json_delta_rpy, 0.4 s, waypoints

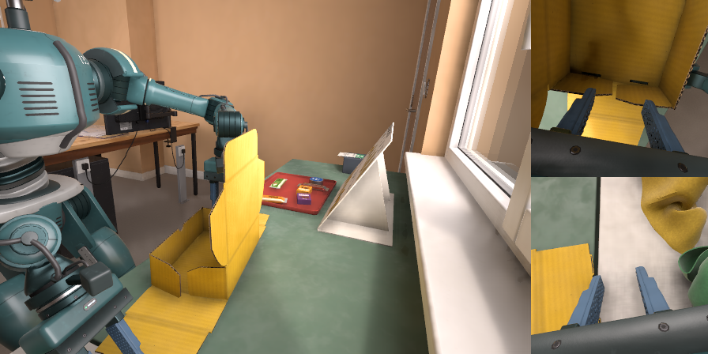R 484 -290 17, 58 -1 -82, 7 -100 6, 41. L 445 126 78, -1 -1 -100, -100 0 1, 59. Base. Camera 723 -514 380, -26 92 -30, 96 28 3

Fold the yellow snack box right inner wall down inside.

{"right": {"position": {"x": 0.1, "y": 0.0, "z": -3.9}, "rotation": {"roll": 0.1, "pitch": 0.5, "yaw": 0.0}, "grip": 0.55}, "left": {"position": {"x": 1.0, "y": -0.2, "z": -13.6}, "rotation": {"roll": 0.3, "pitch": -0.3, "yaw": 0.2}, "grip": 0.53}}
